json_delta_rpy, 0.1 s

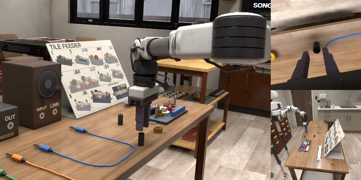R 575 107 63, -1 1 -100, 8 100 1, 30. Base. Camera 275 961 373, 35 -91 -22, -93 -37 5

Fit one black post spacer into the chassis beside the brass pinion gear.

{"arm": {"position": {"x": -0.2, "y": 0.2, "z": -4.2}}}
